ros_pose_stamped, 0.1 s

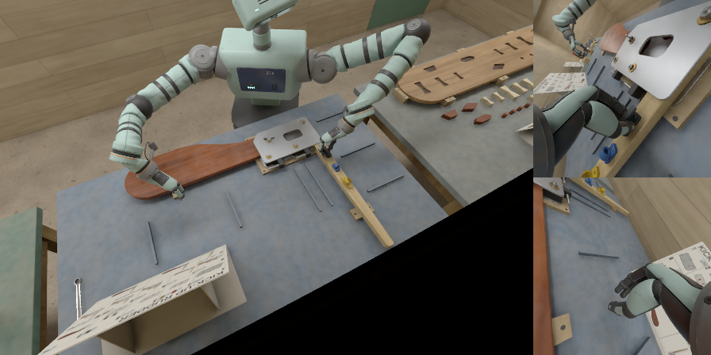R 604 -238 110, 0 0 -100, 40 92 0, 17, tips 13 24 105, 17 54 106, 3 55 105. L 344 273 59, 13 3 -99, -41 91 -3, 7, tips 13 -28 105, 17 -47 106, 4 -48 106. Base. Camera 958 120 845, -51 -7 -85, -10 99 -3
right_pose: {position: {x: 0.6041, y: -0.2384, z: 0.1102}, orientation: {x: -0.203, y: -0.979, z: -0.001, w: 0.002}}
right_gripper: {position: 0.0173}
right_thumb: {thumb_x: 0.0128, thumb_y: 0.0244, thumb_z: 0.1045}
right_index: {index_x: 0.0174, index_y: 0.0539, index_z: 0.1056}
right_middle: {middle_x: 0.0031, middle_y: 0.0548, middle_z: 0.1055}
left_pose: {position: {x: 0.3439, y: 0.2726, z: 0.0588}, orientation: {x: -0.209, y: 0.975, z: 0.001, w: 0.069}}
left_gripper: {position: 0.0068}
left_thumb: {thumb_x: 0.0133, thumb_y: -0.0283, thumb_z: 0.1045}
left_index: {index_x: 0.0174, index_y: -0.0475, index_z: 0.1055}
left_middle: {middle_x: 0.0037, middle_y: -0.0478, middle_z: 0.1055}
base: {forward: 0.0000, left: 0.0000, turn_left: 0.000}

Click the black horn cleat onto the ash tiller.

right_pose: {position: {x: 0.6045, y: -0.2380, z: 0.1099}, orientation: {x: -0.203, y: -0.979, z: -0.001, w: 0.002}}
right_gripper: {position: 0.0179}
right_thumb: {thumb_x: 0.0129, thumb_y: 0.0244, thumb_z: 0.1045}
right_index: {index_x: 0.0173, index_y: 0.0537, index_z: 0.1056}
right_middle: {middle_x: 0.0031, middle_y: 0.0551, middle_z: 0.1055}
left_pose: {position: {x: 0.3451, y: 0.2732, z: 0.0539}, orientation: {x: -0.210, y: 0.975, z: 0.002, w: 0.069}}
left_gripper: {position: 0.0000}
left_thumb: {thumb_x: 0.0133, thumb_y: -0.0418, thumb_z: 0.1000}
left_index: {index_x: 0.0174, index_y: -0.0380, index_z: 0.1020}
left_middle: {middle_x: 0.0039, middle_y: -0.0431, middle_z: 0.1035}
